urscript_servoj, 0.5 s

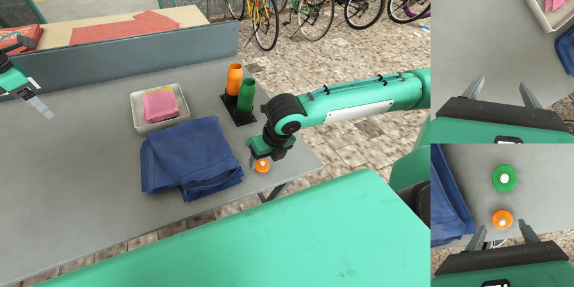R joints 92 67 -107 144 78 -80 76, 342 -260 46, -1 0 -100, 2 -100 0, 73. L joints 97 51 -89 90 95 -96 -12, 638 330 185, -1 -1 -100, -78 -62 1, 81. Torso joints 562. Base. Camera 123 -23 542, 55 -18 -82, -32 -95 0
servoj([1.6048, 1.1746, -1.8721, 2.5121, 1.3623, -1.4032, 1.3333]) # right
rq_move(86) # right
servoj([1.6879, 0.8869, -1.5531, 1.5623, 1.6522, -1.6761, -0.2177]) # left
rq_move(68) # left
set_torso([0.562])
set_base([0.000, 0.000, 0.0000])

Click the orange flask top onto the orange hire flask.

servoj([1.5481, 1.1658, -1.8998, 2.4943, 1.2851, -1.3706, 1.3382]) # right
